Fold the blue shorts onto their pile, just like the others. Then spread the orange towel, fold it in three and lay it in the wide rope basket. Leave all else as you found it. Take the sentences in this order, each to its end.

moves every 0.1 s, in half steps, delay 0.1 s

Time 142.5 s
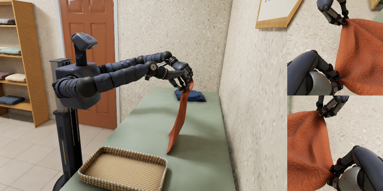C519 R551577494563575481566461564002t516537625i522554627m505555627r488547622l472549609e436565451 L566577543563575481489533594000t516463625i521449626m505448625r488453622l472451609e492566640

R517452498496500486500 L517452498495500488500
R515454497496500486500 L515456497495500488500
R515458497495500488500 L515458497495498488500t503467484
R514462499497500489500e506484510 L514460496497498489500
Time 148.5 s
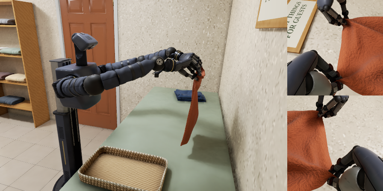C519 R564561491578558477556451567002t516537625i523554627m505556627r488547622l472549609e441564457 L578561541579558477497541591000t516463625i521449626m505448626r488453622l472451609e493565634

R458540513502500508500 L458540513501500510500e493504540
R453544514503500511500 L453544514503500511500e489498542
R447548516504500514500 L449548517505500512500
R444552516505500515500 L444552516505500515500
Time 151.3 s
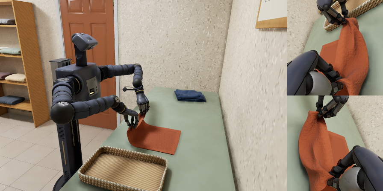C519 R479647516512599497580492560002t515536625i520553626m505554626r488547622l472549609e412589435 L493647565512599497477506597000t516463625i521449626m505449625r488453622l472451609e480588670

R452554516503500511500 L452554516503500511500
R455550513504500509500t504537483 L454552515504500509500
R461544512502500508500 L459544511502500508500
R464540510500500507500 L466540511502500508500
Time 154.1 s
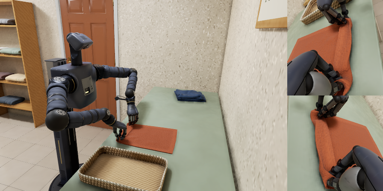C519 R459669522500600500580500560002t515536626i521553626m504554626r488546622l472549609e404599438 L474669571500600500476500597000t516463625i521449626m505449625r488453622l472451609e471598672

R533500491 L531500490 B484500500
R531500490 L531500490 B484500500
R530500492 L530498492 B484500500
R530500492 L530500492 B484500500
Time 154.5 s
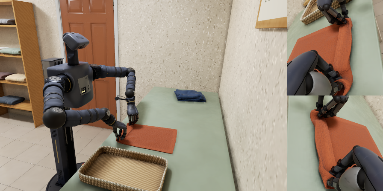C519 R460669522500600500580500560002t515536626i521553626m504554626r488546622l472549609e400598441 L474669571500600500476500597000t516463625i521449626m505449625r488453622l472451609e466597671

R528500491 L528500491 B485500501
R526500492 L527500493 B486500500
R525500493 L526500494 B487500500
R522500494 L522500494 B488500500
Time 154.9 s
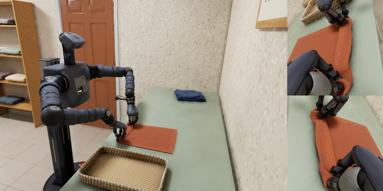C519 R459669522500600500580500560002t515536626i521553626m504554626r488546622l472549609e397597444 L474669571500600500476500597000t516463625i521449626m505449625r488453622l472451609e462596671

R519500495 L517500494 B490500500
R515500495 L516500496 B492500500
R512500495 L514500496 B494500500
R508502498 L508500498 B495500500
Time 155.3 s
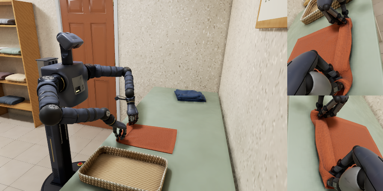C519 R459669522500600500580500560002t515536626i521553626m504554626r488546622l472549609e394596446 L474669571500600500476500597000t516463625i521449626m505449625r488453622l472451609e459595670

R505500499e506490501 L504500498
Re503490499
hold
hold
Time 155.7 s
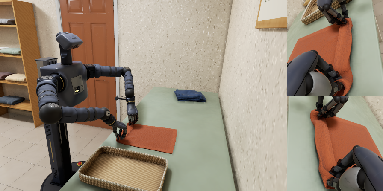C519 R459669522500600500580500560002t515536626i521553626m504554626r488546622l472549609e394595447 L474669571500600500476500597000t516463625i521449626m505449625r488453622l472451609e458595670

hold
L499500502
hold
hold
hold
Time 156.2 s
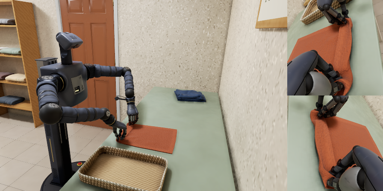C519 R459669522500600500580500560002t515536626i521553626m504554626r488546622l472549609e394595447 L474669571500600500476500597000t516463625i521449626m505449625r488453622l472451609e458595670

R496496500499500495500 L496496500499500495500
R490494501495500488500 L490492501497500489500
R482490503495500481500 L484488504495500481500
R478486506493500475500 L480488507493500475500
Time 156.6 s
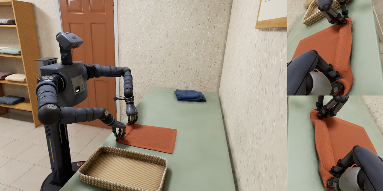C519 R458668522506600498580496560002t515536626i521553626m504554626r488546622l472549609e392596446 L473668571506600498476503597000t516463625i521449626m505449625r488453622l472451609e457596671

R475488507491500472500 L475490507491500472500
R476492509490500469500 L475492507490500469500
R476496509489500466500 L475496507489500466500
R477498508490500464500 L477498508490500464500
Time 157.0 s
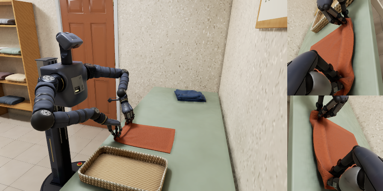C519 R454666523527596492578483560002t515536626i521553626m504554626r488547622l472549609e385602444 L468666573527596492478514597000t516462625i521449626m505449625r488453622l472451609e452601677

R478500506489500466500 L479502509490500464500
R480504507488500468500e473536503 L481504505491500467500
R484508504492500470500e476532505 L484508504491500472500
R485510505493500475500 L486510504492502477500
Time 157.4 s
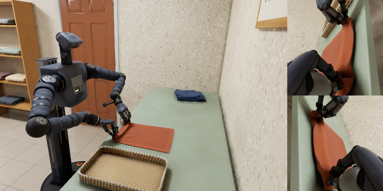C519 R450666525549586485572469562002t515537625i521553626m504555627r488547622l472549609e378611444 L465666574549586486483525595000t516462625i521449626m505448625r488453622l472451609e445611682

R489510503494500483500 L489510503494502483500
R494506503497500489500i498478490 L493506500496500486500
R497506501499500495500 L497506501
R500502500
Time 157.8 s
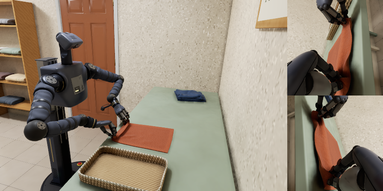C519 R449667525558579483568463563002t515537625i521554627m504555627r488547622l472549609e375616445 L463667574559579483486531594000t516462625i521449626m505448625r488453622l472451609e440617683

L500500500
hold
hold
R503490499502500508500 L504492500502500508500
R509480496505500519500 L510480499505500519500
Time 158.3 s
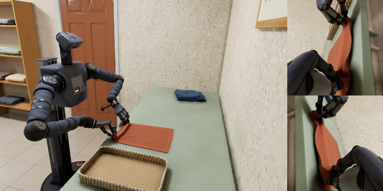C519 R449667525558579483569464563002t515537625i521554627m504555627r488547622l472549609e375616445 L463667574559579483486530594000t516462625i521449626m505448625r488453622l472451609e440617683

R515466495508500526500 L514464496507500527500e536444490
R517452494508500530500 L517452494510500531500
R517436494510500531500 L517436494510500531500
R517426494510500531500 L516426496510500531500
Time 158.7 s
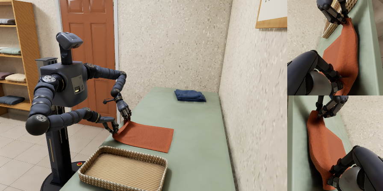C519 R451659524542590487575474561002t515537625i521554627m504555627r488547622l472549609e379607443 L466659573542590488481522596000t516462625i521449626m505448625r488453622l472451609e446607682

R515418495509500533500 L514418496509500533500
R514414496509500533500e525414496 L512412495509500533500
R510410499510500531500e521422500 L510408494510500531500
R508408498511500529500e514434504 L508406498509500528500e512460491
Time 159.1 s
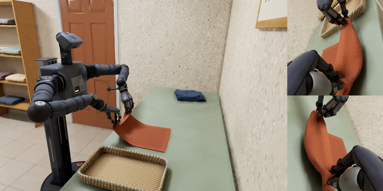C519 R454642523521598493579487560002t515537626i521554627m504554626r488547622l472549609e384591442 L468642573521598494477511597000t516462625i521449626m505449625r488453622l472451609e452591680

R503406499508500526500 L504406498508500526500
R502406501506500522500e508470502 L498408499506500522500e508436486
R499408502504500516500e509456508 L498406499504500516500
R496408500503500511500e505450507 L497406501503500511500
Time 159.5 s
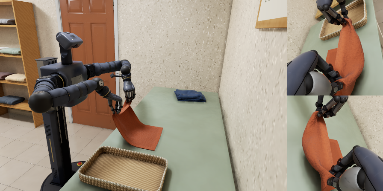C519 R454622523504600499580498560002t515537626i521554627m504554626r488546622l472549609e387580443 L469622573504600499476502597000t516462625i521449626m505449625r488453622l472451609e454580676

R495406501501500505500e502450508 L492406502
R491408504 L491408504501500503500
R488408505 L488410505
R489412503 L486412504
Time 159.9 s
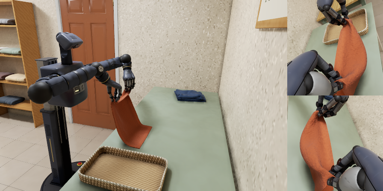C519 R452602524501600500580500560002t515537626i521554627m504554626r488546622l472549609e387570444 L467602573500600500477500597000t516462625i521449626m505449625r488453622l472451609e454570675

R489414503 L487412502
R489416503 L489416503e495460488
R489420503 L491422504e493458489
R491426504 L491426504
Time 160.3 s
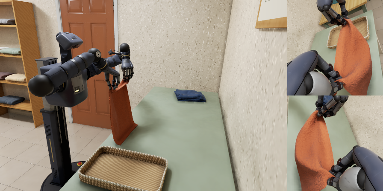C519 R450583524500600500580500560002t515537626i521554627m504554626r488546622l472549609e388563446 L465584574500600500477500597000t516462625i521449626m505449625r488453622l472451609e453562673

R494434503 L492434502
R495444501 L495444501
R497454501499500502500e501474510 L497454501
R498464499 L497464501
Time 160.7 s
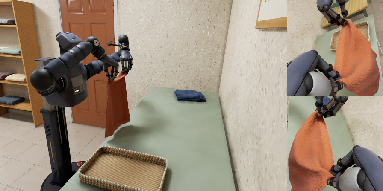C519 R448570525500600500580500560002t515537626i521554627m504554626r488546622l472549609e389557449 L463570574500600500477500597000t516462625i521449626m505449625r488453622l472451609e452556670

R500476500 L498474499
R500486500 L500486500
R500494500
L500498500
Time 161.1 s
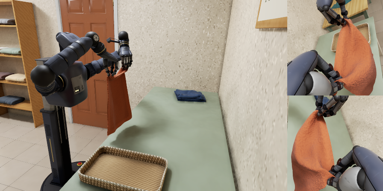C519 R448565525500600500580500560002t515537626i521554627m504554626r488546622l472549609e390553451 L463565574500600500477500597000t516462625i521449626m505449625r488453622l472451609e452553669

hold
hold
hold
hold
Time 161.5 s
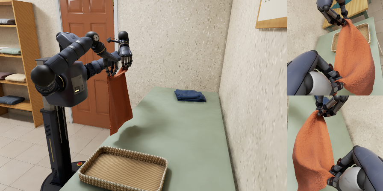C519 R448565525500600500580500560002t515537626i521554627m504554626r488546622l472549609e390553451 L463565574500600500477500597000t516462625i521449626m505449625r488453622l472451609e452553669

hold
hold
hold
hold
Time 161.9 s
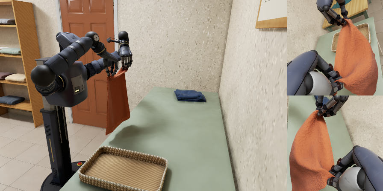C519 R448565525500600500580500560002t515537626i521554627m504554626r488546622l472549609e390553451 L463565574500600500477500597000t516462625i521449626m505449625r488453622l472451609e452553669

hold
hold
hold
hold
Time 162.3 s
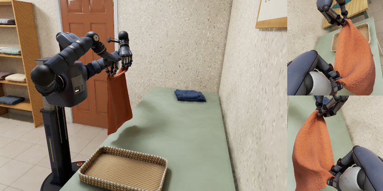C519 R448565525500600500580500560002t515537626i521554627m504554626r488546622l472549609e390553451 L463565574500600500477500597000t516462625i521449626m505449625r488453622l472451609e452553669

hold
hold
hold
hold
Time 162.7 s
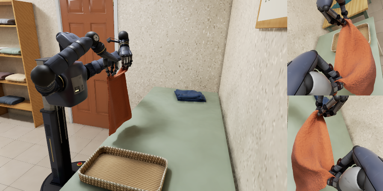C519 R448565525500600500580500560002t515537626i521554627m504554626r488546622l472549609e390553451 L463565574500600500477500597000t516462625i521449626m505449625r488453622l472451609e452553669

hold
hold
hold
hold
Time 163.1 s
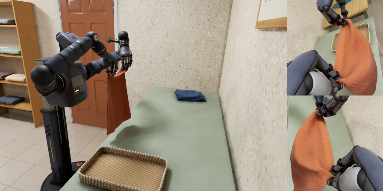C519 R448565525500600500580500560002t515537626i521554627m504554626r488546622l472549609e390553451 L463565574500600500477500597000t516462625i521449626m505449625r488453622l472451609e452553669

hold
hold
hold
hold
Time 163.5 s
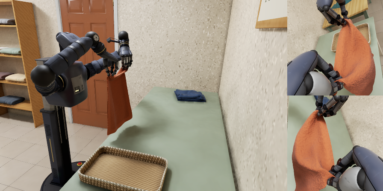C519 R448565525500600500580500560002t515537626i521554627m504554626r488546622l472549609e390553451 L463565574500600500477500597000t516462625i521449626m505449625r488453622l472451609e452553669

hold
hold
hold
hold
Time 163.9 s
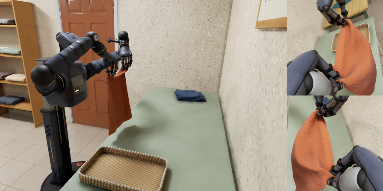C519 R448565525500600500580500560002t515537626i521554627m504554626r488546622l472549609e390553451 L463565574500600500477500597000t516462625i521449626m505449625r488453622l472451609e452553669

hold
hold
hold
hold
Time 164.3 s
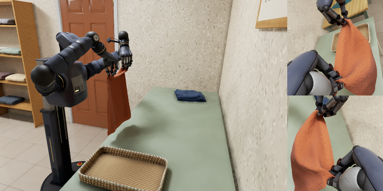C519 R448565525500600500580500560002t515537626i521554627m504554626r488546622l472549609e390553451 L463565574500600500477500597000t516462625i521449626m505449625r488453622l472451609e452553669

hold
hold
hold
hold
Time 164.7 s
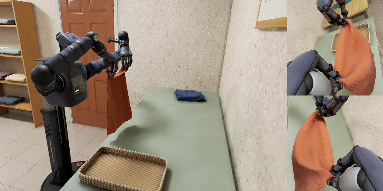C519 R448565525500600500580500560002t515537626i521554627m504554626r488546622l472549609e390553451 L463565574500600500477500597000t516462625i521449626m505449625r488453622l472451609e452553669

hold
hold
hold
hold
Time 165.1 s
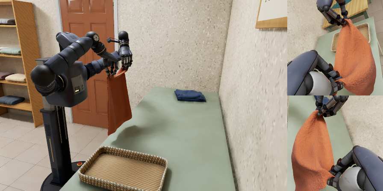C519 R448565525500600500580500560002t515537626i521554627m504554626r488546622l472549609e390553451 L463565574500600500477500597000t516462625i521449626m505449625r488453622l472451609e452553669

hold
hold
hold
hold
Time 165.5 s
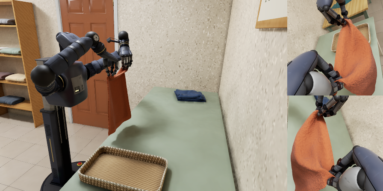C519 R448565525500600500580500560002t515537626i521554627m504554626r488546622l472549609e390553451 L463565574500600500477500597000t516462625i521449626m505449625r488453622l472451609e452553669

hold
hold
hold
hold
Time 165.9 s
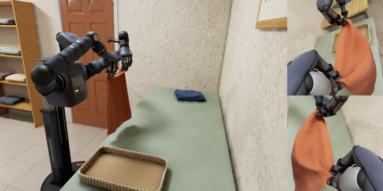C519 R448565525500600500580500560002t515537626i521554627m504554626r488546622l472549609e390553451 L463565574500600500477500597000t516462625i521449626m505449625r488453622l472451609e452553669

hold
hold
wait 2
R500506500 L500508500
R500516500 L500516500
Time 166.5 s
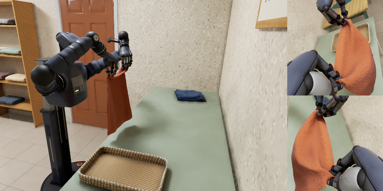C519 R448565525500600500580500560002t515537626i521554627m504554626r488546622l472549609e390553451 L463565574500600500477500597000t516462625i521449626m505449625r488453622l472451609e452553669

R501528498 L503528499
R504536498 L505536499
R510542499 L511542497
R516542496 L516542496
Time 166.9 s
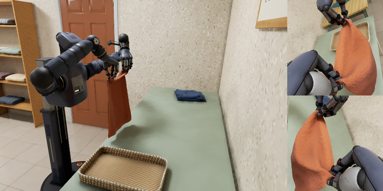C519 R449571525500600500580500560002t515537626i521554627m504554626r488546622l472549609e389556449 L463571574500600500477500597000t516462625i521449626m505449625r488453622l472451609e453556670

R526540492 L527542493e504514500
R537540489 L537538489
R546540485e512516500 L545538487
R553542484e513514501 L550544485
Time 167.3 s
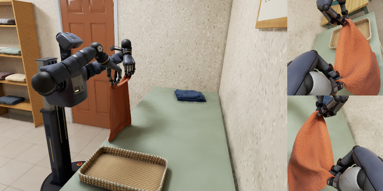C519 R454580523500600500580500560002t515537626i521554627m504554626r488546622l472549609e391560448 L469580573500600500477500597000t516462625i521449626m505449625r488453622l472451609e454560670

R556546484 L556548484
R556550484 L558550483
R557554482 L558552483
R557554482 L557554482
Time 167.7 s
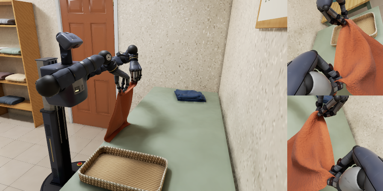C519 R466590520499600500580501560002t515537626i521554627m504554626r488546622l472549609e395565449 L480590569500600500477500597000t516462625i521449626m505449625r488453622l472451609e458565666

R557556482 L557556482
R558556483 L557556482
R556554484 L554554483e514520476
R550550485e522518510 L552550486
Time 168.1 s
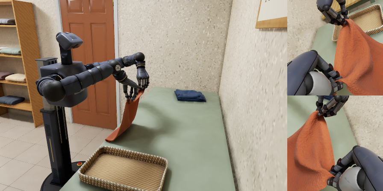C519 R478602516499600500580501560002t515537626i521553627m504554626r488546622l472549609e401571451 L493602565500600500477500597000t516462625i521449626m505449625r488453622l472451609e462571661

R545544487 L546544488
R539538488 L539540488
R531532490 L531532490
R523524492 L525522493
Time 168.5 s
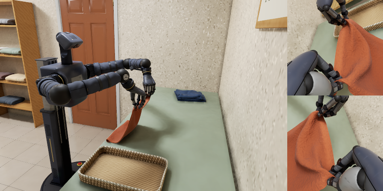C519 R488611513499600500580501560002t515537626i521553627m504554626r488546622l472549609e405575453 L503612562500600500477500597000t516462625i521449626m505449625r488453622l472451609e464575656

R512512495 L512510495
R503502499 L503502499
hold
hold
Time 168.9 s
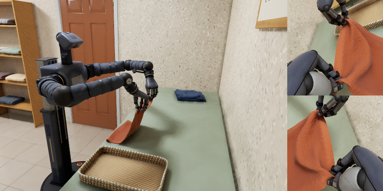C519 R492615512500600500580500560002t515537626i521553627m504554626r488546622l472549609e407577454 L506615561500600500477500597000t516462625i521449626m505449625r488453622l472451609e465577654

hold
hold
hold
L497498501
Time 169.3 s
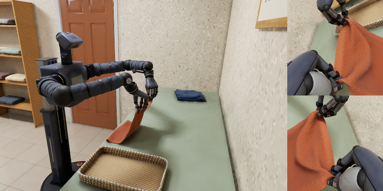C519 R492615512500600500580500560002t515537626i521553627m504554626r488546622l472549609e407577454 L506615561500600500477500597000t516462625i521449626m505449625r488453622l472451609e465577654

R495500501 L495498501 B502500500
R490500501 L492500502 B504500500
R489500503 L489500503 B507500500
R486500504 L485502505 B508500500
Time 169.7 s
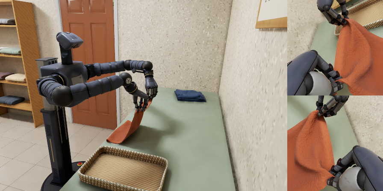C519 R491615512500600500580500560002t515537626i521553627m504554626r488546622l472549609e407577454 L506615562500600500477500597000t516462625i521449626m505449625r488453622l472451609e466577655

R483500506 L481500505 B510500500
R477500508 L478500506 B511500500
R474498508 L475498507 B513500500
R473500507 L473500507 B514500500
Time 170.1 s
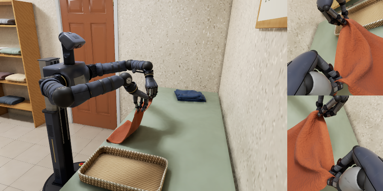C519 R491615512500600500580500560002t515537626i521553627m504554626r488546622l472549609e409577451 L506615562500600500476500597000t516462625i521449626m505449625r488453622l472451609e469577657

R473500507 L472500509 B515500500
R470500508e483494490 L472500509 B515500500
R469500510e481494489 L469498510 B516500500
R467500509e481496489 L467500509 B517500500
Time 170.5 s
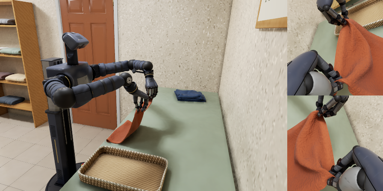C519 R491615512500600500580500560002t515537626i521553627m504554626r488546622l472549609e411576447 L506615561500600500477500597000t516462625i521449626m505449625r488453622l472451609e473577659

R469498510e483496490 L467500509 B517500500
R470500508 L470500508 B516500500
R470500508 L472500509 B515500500
R470498508 L470500508e491492516 B515500500
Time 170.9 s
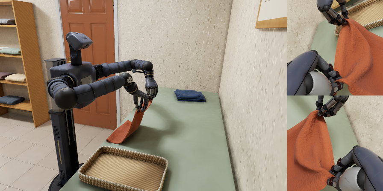C519 R492615512500600500580500560002t515537626i521553627m504554626r488546622l472549609e415575443 L506615561500600500477500597000t516462625i521449626m505449625r488453622l472451609e478576661

R473498507 L472498509 B514500500
R475500507 L475498507 B513500500
R477500508 L480500507 B511500500
R481500505 L483500506 B509500500
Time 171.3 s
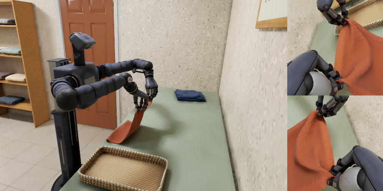C519 R492615512500600500580500560002t515537626i521554627m504554626r488546622l472549609e418575440 L506615561500600500477500597000t516462625i521449626m505449625r488453622l472451609e482575662

R484498504 L484500504 B508500500
R486498504 L486498504 B506500500
R492500502 L492498502 B504500500
L495500501 B502500500
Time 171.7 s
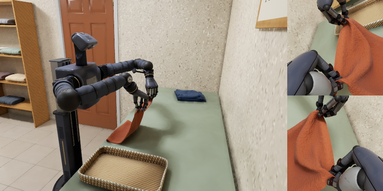C519 R492615512500600500580500560002t515537626i521554627m504554626r488546622l472549609e419575438 L506615562500600500477500597000t516462625i521449626m505449625r488453622l472451609e485575663

hold
hold
hold
hold
R507508500 L507508500
